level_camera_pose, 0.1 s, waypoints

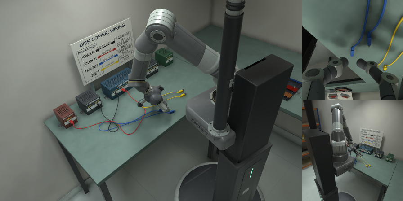R -7 1012 1071, 49 85 19, -29 -4 96, 18, tips 0 -22 176, 30 123 159, 0 19 178, -30 124 157. Base. Camera 1082, -6 67 74, 100 9 0
R498753518549585519471496596018t500500500i500500500m500500500r500500500 B500500500

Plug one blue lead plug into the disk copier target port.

R499757518555581521471496596017i500503497m500499500r500499501
